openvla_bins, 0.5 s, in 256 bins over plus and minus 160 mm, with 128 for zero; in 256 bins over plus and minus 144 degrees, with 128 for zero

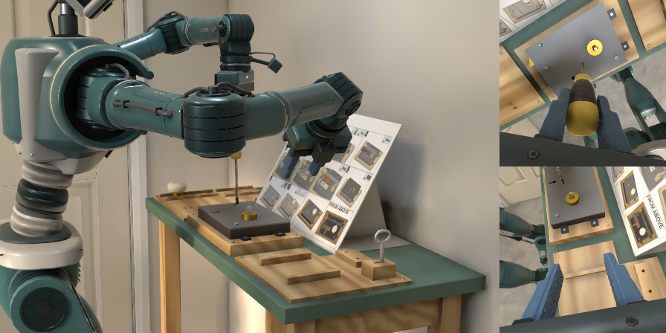R 96 6 1431, -26 60 75, 92 -8 38, 48. L -30 -88 1647, 0 98 18, -32 17 -93, 29. Base. Camera 477, 0 -98 -20

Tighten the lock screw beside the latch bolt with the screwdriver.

128 128 128 128 128 128 110 126 122 163 128 79 119 3 128 128 128
